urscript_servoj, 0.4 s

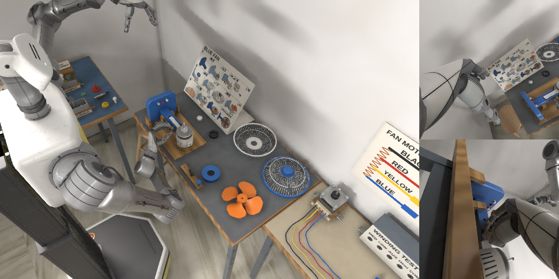R joints 32 6 -90 63 -97 -67 75, 503 173 871, 100 4 0, -3 83 55, 8, tips 17 40 133, 24 58 133, 7 70 136, -11 60 132. L joints 45 87 -8 130 84 -93 53, 529 385 1314, 0 0 -100, -100 0 0, 104, tips 9 10 133, 25 -112 135, 7 -113 135, -11 -113 131. Torso joints 813. Base. Camera 122 -718 1959, 36 52 -77, 83 -56 1
servoj([0.5517, 0.1082, -1.5661, 1.1041, -1.6927, -1.1644, 1.3155]) # right
rq_move(236) # right
set_thumb([0.017, 0.040, 0.133]) # right
set_index([0.024, 0.058, 0.133]) # right
set_middle([0.007, 0.070, 0.136]) # right
set_ring([-0.011, 0.060, 0.132]) # right
servoj([0.7871, 1.5216, -0.1397, 2.2647, 1.4714, -1.6220, 0.9171]) # left
rq_move(0) # left
set_thumb([0.009, 0.010, 0.133]) # left
set_index([0.025, -0.112, 0.135]) # left
set_middle([0.007, -0.113, 0.135]) # left
set_ring([-0.011, -0.113, 0.131]) # left
set_torso([0.813])
set_base([0.000, 0.000, 0.0000])

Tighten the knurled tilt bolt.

servoj([0.5497, 0.1367, -1.5566, 1.1689, -1.6520, -1.1069, 1.1981]) # right
rq_move(255) # right
set_thumb([0.017, 0.039, 0.133]) # right
set_index([0.025, 0.059, 0.133]) # right
set_middle([0.007, 0.071, 0.136]) # right
servoj([0.7890, 1.5210, -0.1408, 2.2660, 1.4712, -1.6232, 0.9188]) # left
set_base([0.000, 0.000, -0.0002])
